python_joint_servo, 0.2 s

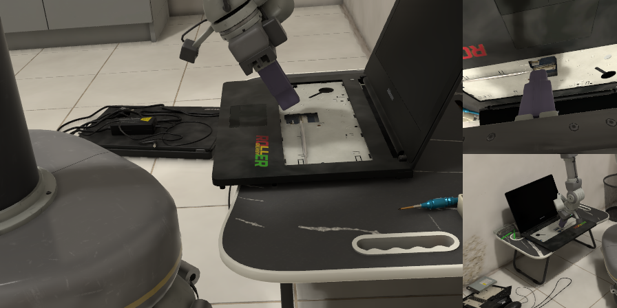R joints 18 110 3 78 24 -36 2, 412 -158 307, 33 -33 -88, 70 72 0, 0. Torso joints 18. Camera -205 -741 636, 58 68 -44, 73 -68 -8
arm.servo_j([0.322, 1.925, 0.047, 1.358, 0.413, -0.634, 0.030])
arm.gripper.move(0.000)
torso.move(0.018)

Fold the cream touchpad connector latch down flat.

arm.servo_j([0.322, 1.934, 0.041, 1.326, 0.419, -0.611, 0.022])
